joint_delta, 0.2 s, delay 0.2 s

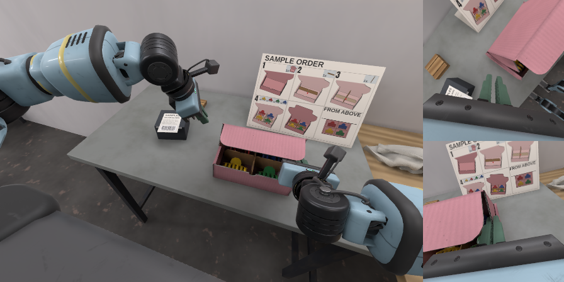R joints 104 34 -102 127 7 -90 99, 535 -108 962, 91 2 -42, 2 -100 0, 3. L joints 120 49 -88 111 81 -70 -1, 546 176 1031, 40 -25 -88, -85 -45 -26, 10. Torso joints 429. Base. Head 19 46. Camera 177 26 1340, 66 22 -72, 32 -95 0

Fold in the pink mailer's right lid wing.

R494498492498484497501502 L415395590252789488099491 B500500500
